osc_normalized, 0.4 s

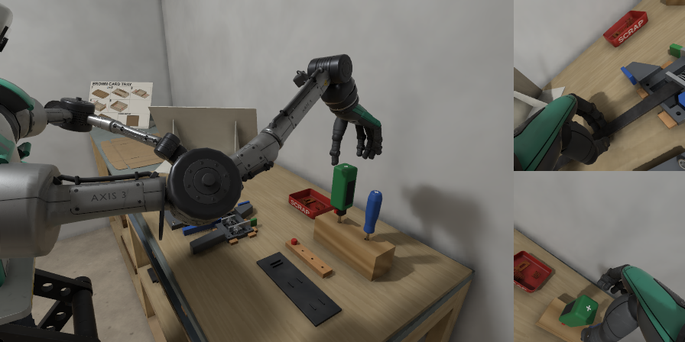R 718 -198 265, 1 0 -100, 100 1 1, 74, tips 15 2 124, 21 91 125, 4 92 125, -12 92 122, -28 94 108. L 516 185 34, 1 0 -100, -100 0 -1, 14, tips 15 -32 123, 23 -61 125, 6 -61 125, -10 -40 58, -21 -40 52. Base. Camera 190 -629 508, 49 77 -40, 84 -53 0

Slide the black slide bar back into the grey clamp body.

[0.000, 0.000, 0.000, 0.000, 0.000, 0.000, -0.55, 0.000, 0.000, 0.000, 0.000, 0.000, 0.000, 0.000, 0.000, 0.000, 0.000, 0.000, 0.000, 0.000, 0.000, 0.000, 0.000, -0.085, -0.002, 0.000, 0.000, 0.000, 1.00, -0.002, 0.018, 0.009, 0.000, -0.007, 0.003, 0.003, -0.007, 0.003, -0.006, -0.005, -0.003, 0.000, 0.000, 0.000, 0.000, 0.000, 0.000]
